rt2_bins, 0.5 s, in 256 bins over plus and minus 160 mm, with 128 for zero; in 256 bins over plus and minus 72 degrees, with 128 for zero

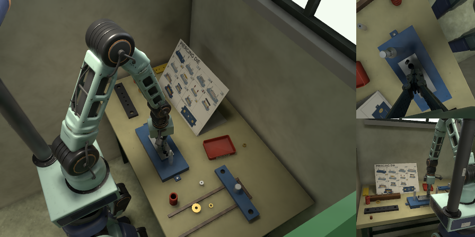R 342 61 68, 1 0 -100, -96 27 -1, 0. Base. Camera 91 -506 1099, 30 52 -80, 88 -48 2

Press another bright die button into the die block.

0 129 128 133 128 128 128 255 128 128 128
